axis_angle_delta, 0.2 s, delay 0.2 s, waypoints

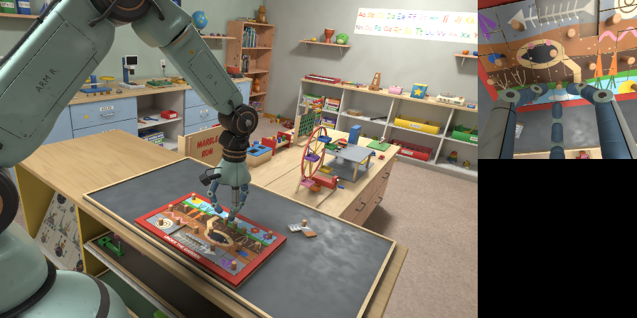R -139 -484 64, 0 2 -100, 78 -63 -1, 33, tips 0 -25 146, 21 12 146, -21 12 146. Base. Camera -556 89 511, 53 -76 -39, -80 -60 8

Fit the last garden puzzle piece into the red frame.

position: -5.9 -5.5 0.9; rotation: 0.00 0.00 -1.00 17.6; gripper: 3.4; thumb: 0.0 -0.1 0.0; index: 0.0 0.0 0.0; middle: -0.1 0.0 0.0
base: -0.1 0.0 0.0
